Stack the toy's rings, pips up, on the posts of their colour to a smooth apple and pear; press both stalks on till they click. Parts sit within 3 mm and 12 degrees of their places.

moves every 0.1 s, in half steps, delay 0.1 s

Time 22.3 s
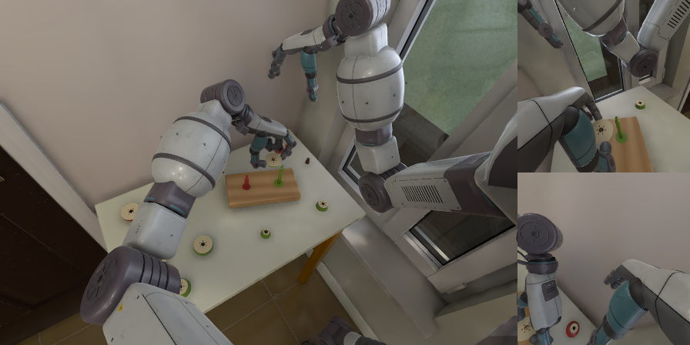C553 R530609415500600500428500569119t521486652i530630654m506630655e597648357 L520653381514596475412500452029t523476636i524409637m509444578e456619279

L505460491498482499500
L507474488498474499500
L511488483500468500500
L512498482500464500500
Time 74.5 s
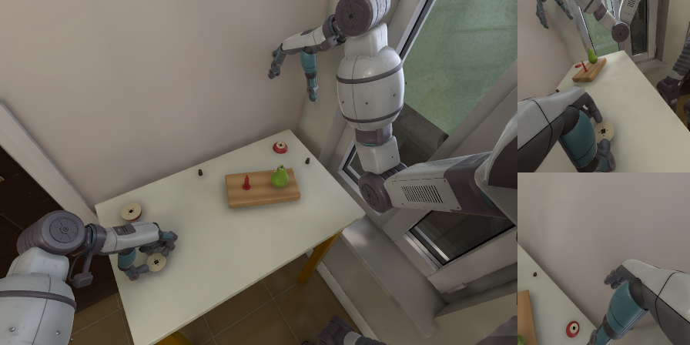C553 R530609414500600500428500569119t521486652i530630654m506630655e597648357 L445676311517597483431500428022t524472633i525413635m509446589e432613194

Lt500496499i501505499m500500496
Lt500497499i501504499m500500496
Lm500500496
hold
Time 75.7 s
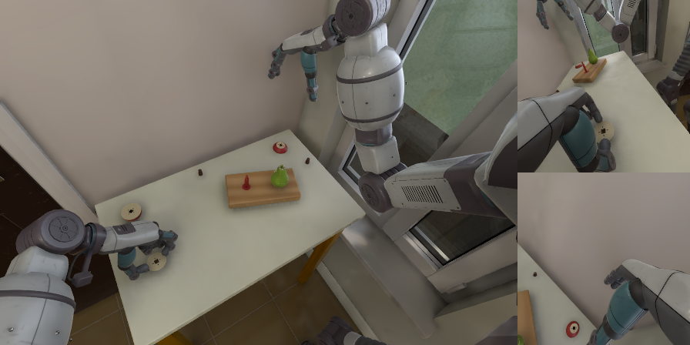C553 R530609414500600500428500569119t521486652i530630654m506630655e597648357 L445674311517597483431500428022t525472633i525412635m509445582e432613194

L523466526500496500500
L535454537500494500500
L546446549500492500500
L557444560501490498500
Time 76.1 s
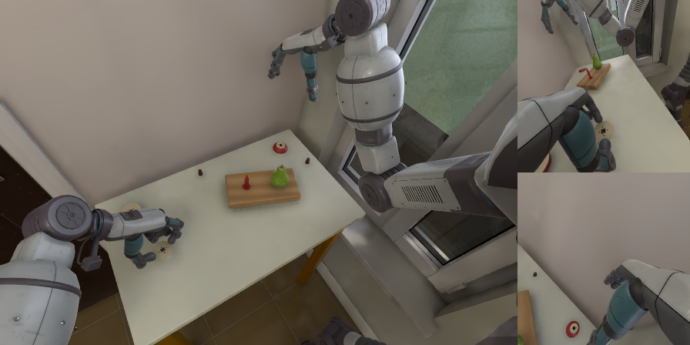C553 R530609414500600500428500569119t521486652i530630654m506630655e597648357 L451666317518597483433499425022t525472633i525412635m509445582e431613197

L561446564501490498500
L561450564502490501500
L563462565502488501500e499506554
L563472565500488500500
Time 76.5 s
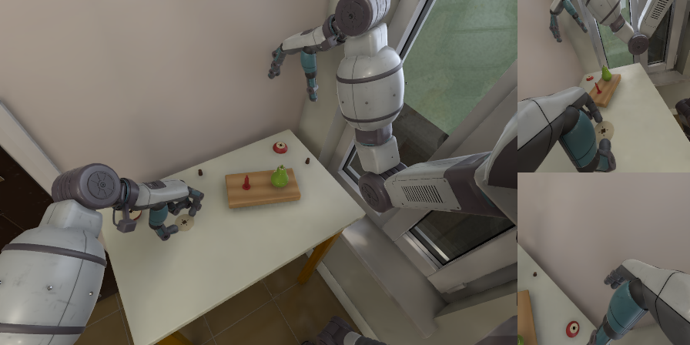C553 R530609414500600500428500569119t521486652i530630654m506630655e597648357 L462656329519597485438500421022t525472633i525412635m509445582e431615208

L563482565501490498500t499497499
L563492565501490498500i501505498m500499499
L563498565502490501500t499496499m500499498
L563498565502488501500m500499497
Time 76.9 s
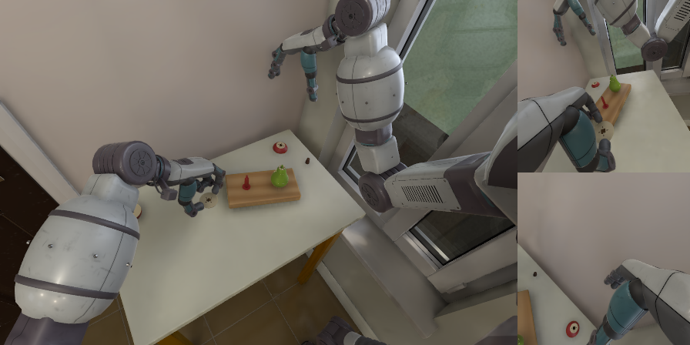C553 R530609414500600500428500569119t521486652i530630654m506630655e597648357 L476652344521597486445500416023t524472633i525412635m509445582e433618221

L563500565502488501500i501506498
L561500564502490501500t500495498i501507498
L558500560503490499500
L553500553501490498500
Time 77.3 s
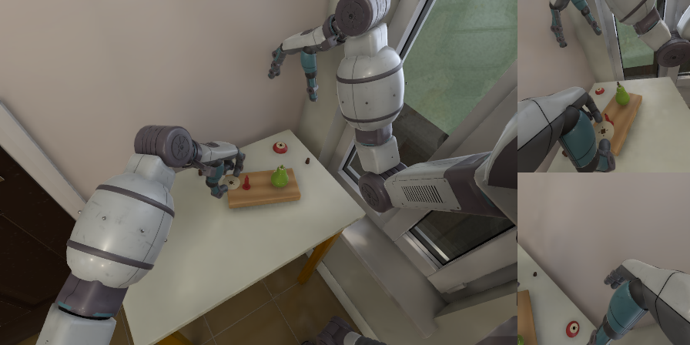C553 R530609414500600500428500569119t521486652i530630654m506630655e597648357 L491652360521597488453500412023t524472634i525413635m509444579e438622235

L541500542500492500500
L529498531
L517500518502498501500t500496499i501506498
L510500507t500497499i501504499
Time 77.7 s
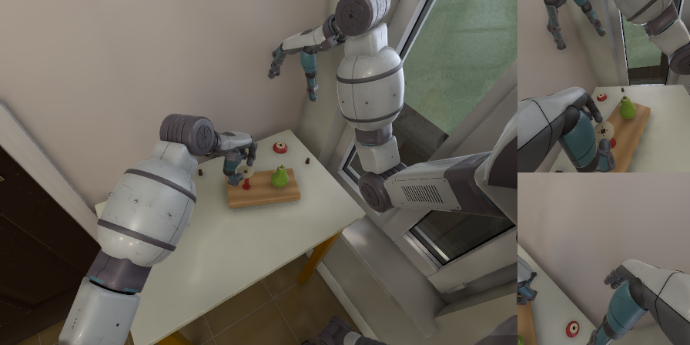C553 R530609415500600500428500569119t521486652i530630654m506630655e597648357 L499651368522597489457500410023t524472633i525413635m509444579e442625245

Lt500498499m500501502
Li500503499m500501503
L500502500500498500500m500501503
Lm500500502
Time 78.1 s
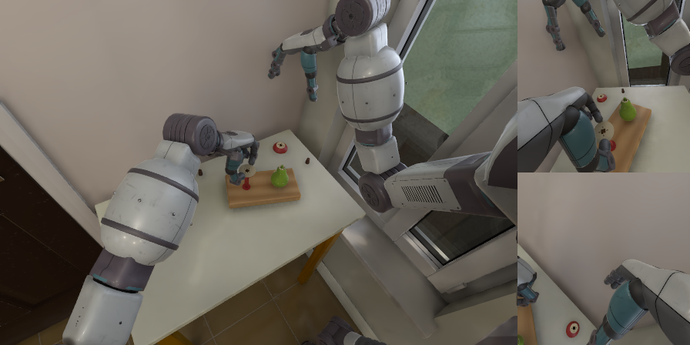C553 R530609414500600500428500569119t521486652i530630654m506630655e597648357 L500651369522597490457500410023t524472634i525413636m509445581e443625246

L500500500
hold
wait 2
L499502502500502500500
L499506502500504500500
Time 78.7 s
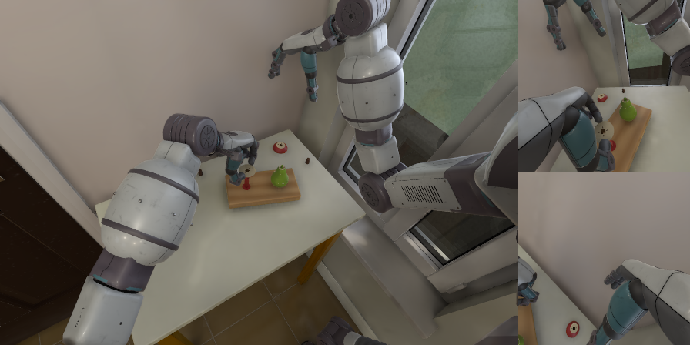C553 R530609414500600500428500569119t521486652i530630654m506630655e597648357 L500652369522597490458500409023t524472633i525412636m509445583e443625246

L499510502
L501512503500502500500
L502516501
L500518500
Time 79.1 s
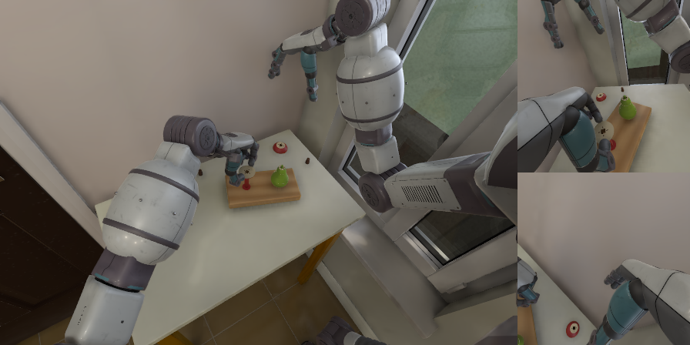C553 R530609414500600500428500569119t521486652i530630654m506630655e597648357 L500654369522597489456500410023t524472633i525412636m509445583e444625246

L498520499
L500520500
L500528500
L500536500
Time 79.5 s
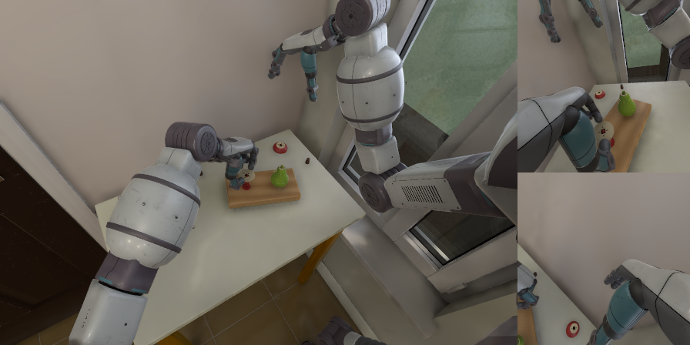C553 R530609414500600500428500569119t521486652i530630654m506630655e597648357 L500659369522597489456500410023t524472633i525412636m509445583e445627245

L500540500
L500536500
L500526500
L500516500m500500501
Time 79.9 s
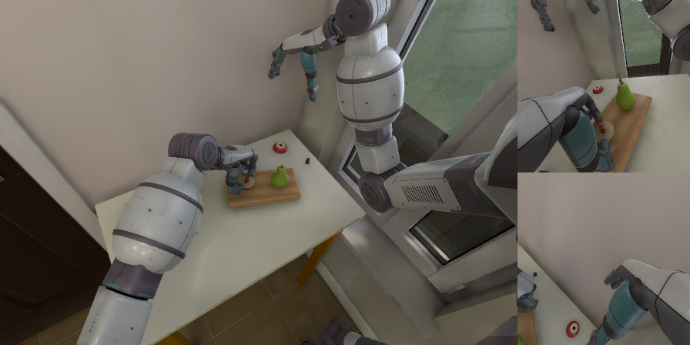C553 R530609414500600500428500569119t521486652i530630654m506630655e597648357 L500666369522597489456500410023t524472633i525413636m509445583e447629244

L500508500t500499500i500501500
L500504500t500501500i500499500m500500499
Lm500500499
Lt500502500i500498500
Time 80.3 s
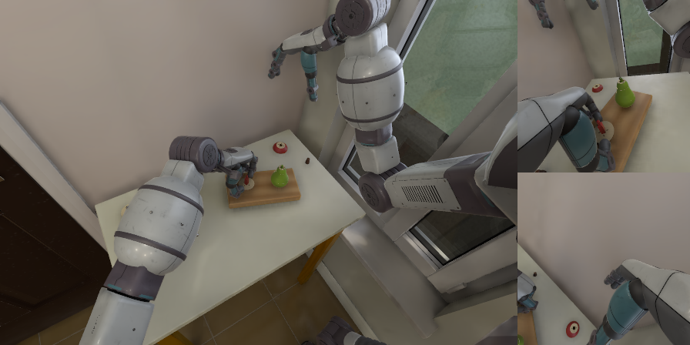C553 R530609414500600500428500569119t521486652i530630654m506630655e597648357 L500668369522597489456500410023t524472634i525412636m509445583e447630244

Lt500503500i500497500m500500503
Lt500502500m500501506
Lm500500507
Lm500500506
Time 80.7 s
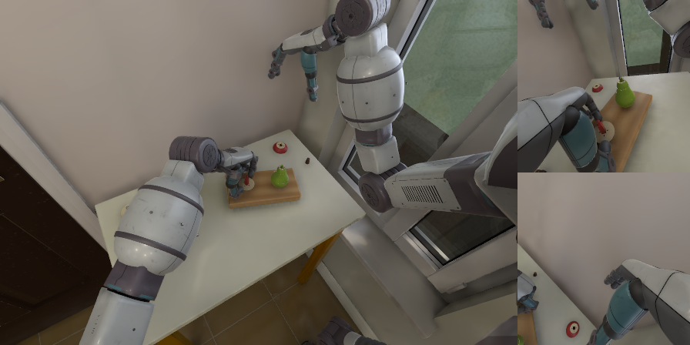C553 R530609414500600500428500569119t521486652i530630654m506630655e597648357 L500668369522597489456500410027t524475633i525409636m509445585e447630244

Lm500500504
Lm500500503
hold
hold
L500492500
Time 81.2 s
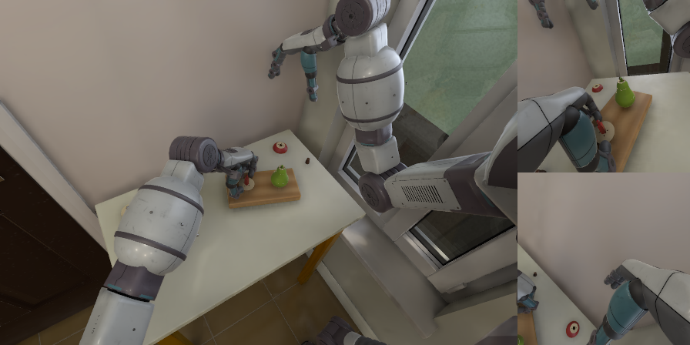C553 R530609414500600500428500569119t521486652i530630654m506630655e597648357 L500668369522597489456500410027t524475633i525409636m509446592e447630244

L496484498t500501500i500499500
L484476496t498504506i498495505e484484496
L466474491t496506508i498494508e477480488
L440482484501498498500t498505507e475480475
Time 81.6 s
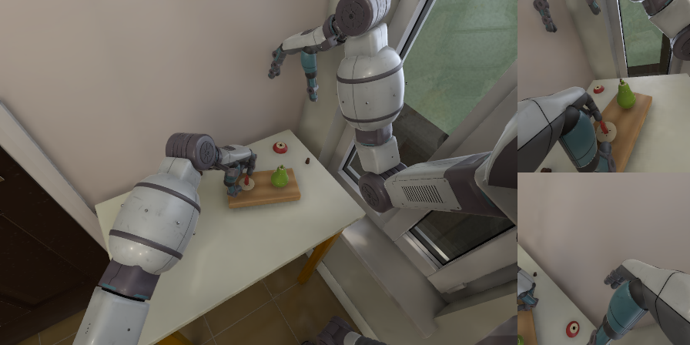C553 R530609415500600500428500569119t521486652i530630654m506630655e597648357 L499665369522597489456500410029t524476635i524407637m509446592e446629243

L417496477499496497500
L401500473498496499500
L393500471498496499500
L390500469501496498500t501500500
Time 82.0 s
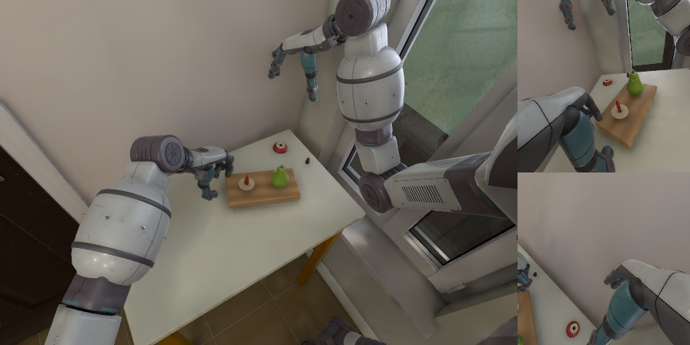C553 R530609414500600500428500569119t521486652i530630654m506630655e597648357 L479663363523597490458500409037t522481642i523403644m509446592e440624236

L392502470500496500500
L392502470498496499500
L392500470498496499500
L392500470498494499500
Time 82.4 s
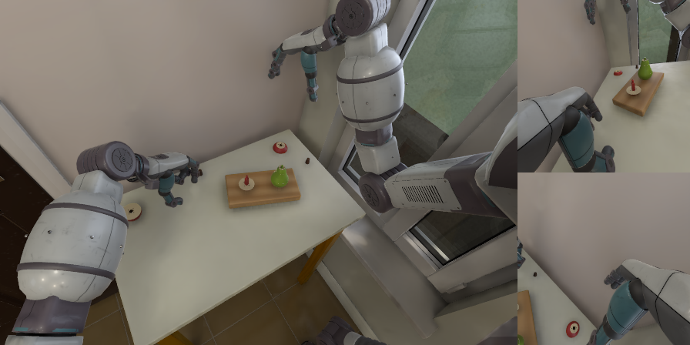C553 R530609414500600500428499569119t521486652i530630654m506630655e597648357 L456663357524597490461500408036t523481642i523403644m509446592e435620228

L392500470
L392504470498496499500e480476483
L397508472498496499500e483478489
L413524476500496500500e492488494
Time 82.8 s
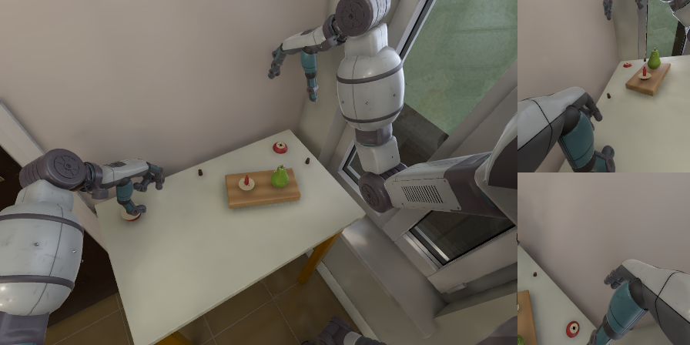C553 R530609414500600500428500569119t521486652i530630654m506630655e597648357 L432663350526596491464500407037t523481642i523403644m509446592e431615223

L432534482
L459532487499498502500
L480520494
L494510499
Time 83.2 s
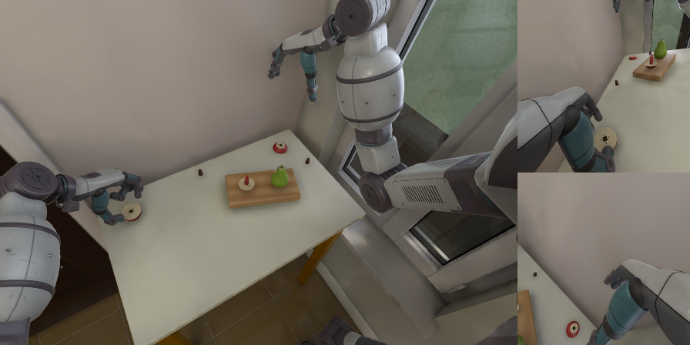C553 R530609414500600500428500569119t521486652i530630654m506630655e597648357 L419669346526596491466500406037t523481642i523403644m509446592e430614222

hold
L500500500500500500500
hold
hold
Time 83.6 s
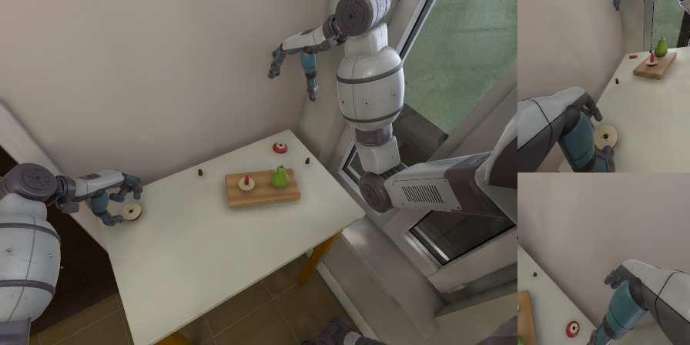C553 R530609414500600500428500569119t521486652i530630654m506630655e597648357 L419670346526596491466500406037t523481642i523403644m509446592e430614223

hold
L503502499
L503506499
L501512498
L501518498
L501522498
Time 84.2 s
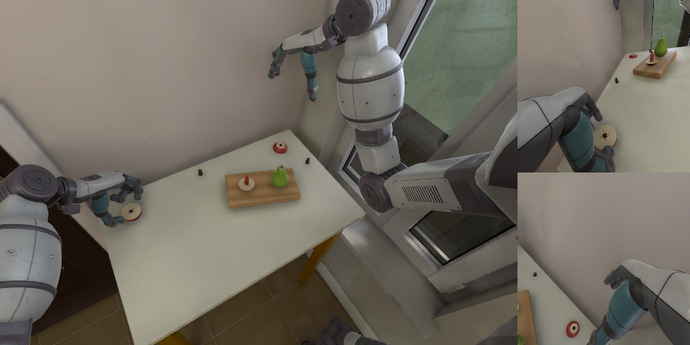C553 R530609414500600500428500569119t521486652i530630654m506630655e597648357 L419671346526596491466500406037t523481642i523403644m509446592e431615223

L500522500
L500516500
L500508500t500498497i500501497
L500504500t501495492i501504492
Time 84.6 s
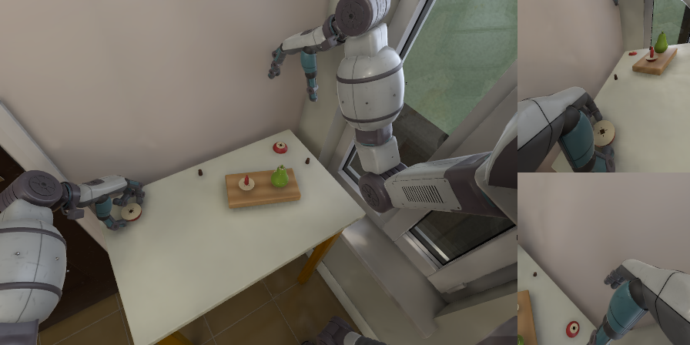C553 R530609414500600500428500569119t521486652i530630654m506630655e597648357 L419676346526596491466500406037t523481642i523403644m509446592e432616223

L500506500t501495492i501504492
Lt501496495i501505495
Lt500500503i500501502
Lt499499504i500504503m500500498
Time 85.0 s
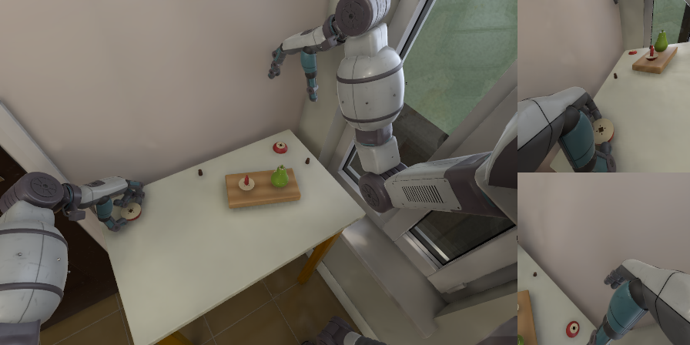C553 R530609414500600500428500569119t521486652i530630654m506630655e597648357 L419677346526596491466500406030t524477634i524406636m509446592e432617223

Lt499496502i500506501m500501496
Lt500494500
Lt501494498i501505498m500500496
Lm500500496
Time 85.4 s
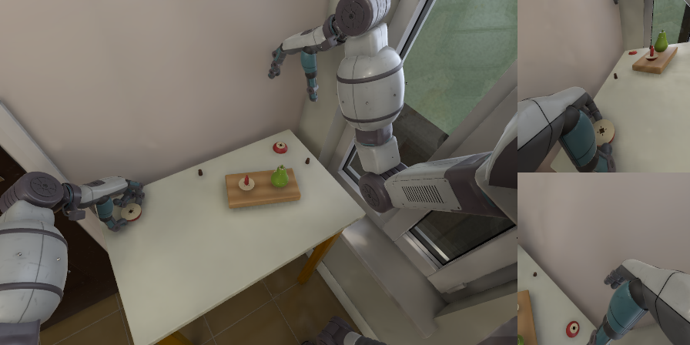C553 R530609414500600500428500569119t521486652i530630654m506630655e597648357 L419677346526596491466500406030t523477638i524407639m509446589e432617223

L500500500m500500496
L502494501m500500496
L505484503
L512472504m500500496
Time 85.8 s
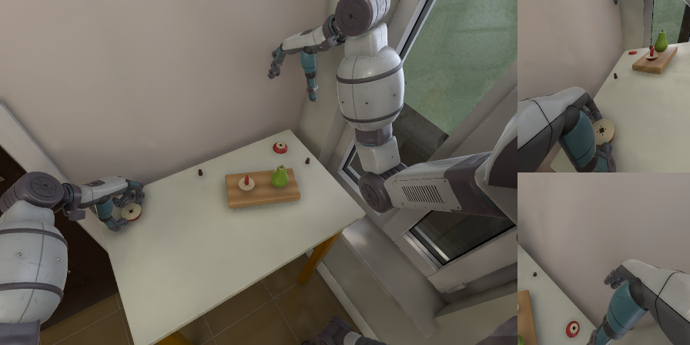C553 R530609414500600500428500569119t521486652i530630654m506630655e597648357 L419676346526596491466500406030t524477637i524407638m509446584e432617223

L526460507500502500500
L544450512500504500500m500499497
L565442519500506500500
L581440523500508500500e493490510
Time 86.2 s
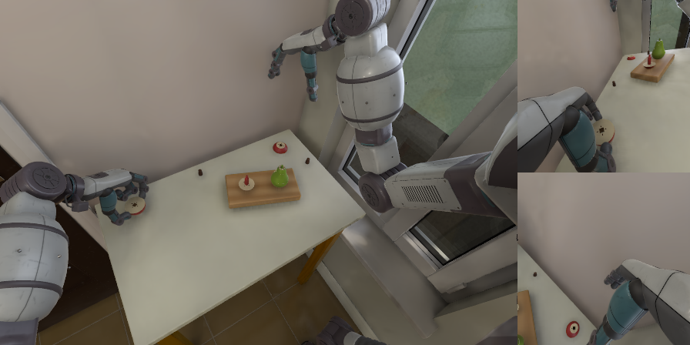C553 R530609414500600500428500569119t521486652i530630654m506630655e597648357 L425668348526596491465500406030t524477637i524407638m509446580e431615222

L589444525498508499500
L591452525499508497500
L592464526501508498500
L592476526501508498500
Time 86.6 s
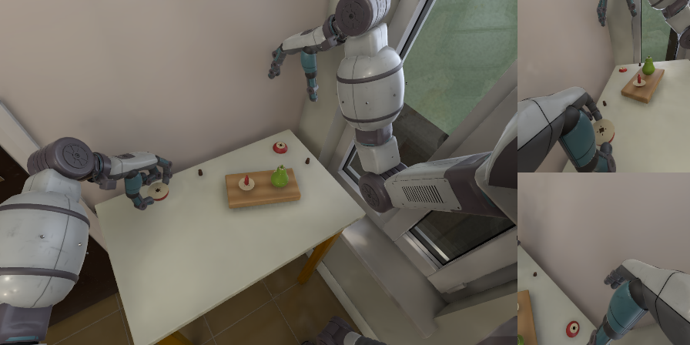C553 R530609414500600500428500569119t521486652i530630654m506630655e597648357 L444656353525596489460500409030t524477637i524407638m509445580e430614225

L594488527500508500500
L592494526500508500500
L592498526501508498500
L592500526499508497500e516512538
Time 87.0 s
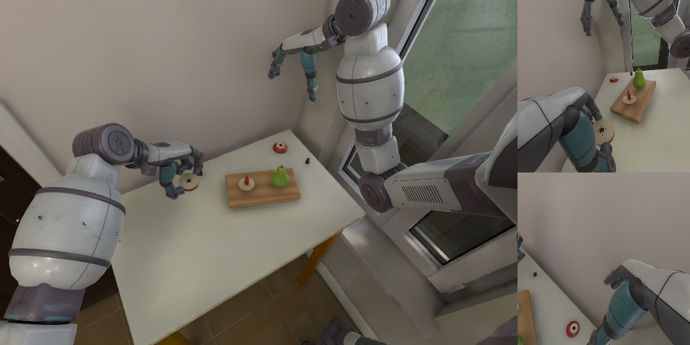C553 R530609414500600500428500569119t521486652i530630654m506630655e597648357 L461653358524596488455500411030t524477637i524407638m509445580e433617232

L593500525501508498500
L592498526500508500500
L589502525500506500500
L583500523501506498500
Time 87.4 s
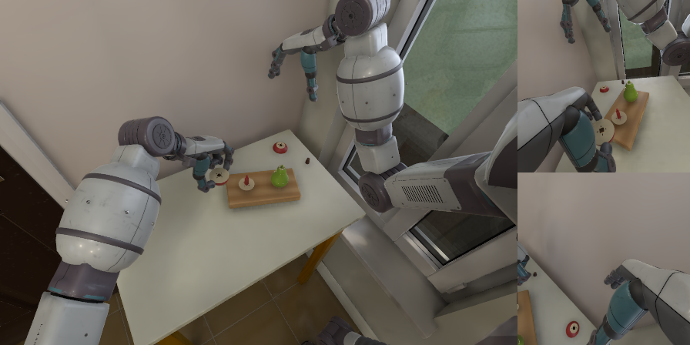C553 R530609414500600500428500569119t521486652i530630654m506630655e597648357 L484653364524596486449500414030t524477637i524407638m509445580e437620241

L565500519501506498500
L548500512500504500500
L528500508500502500500
L513500505
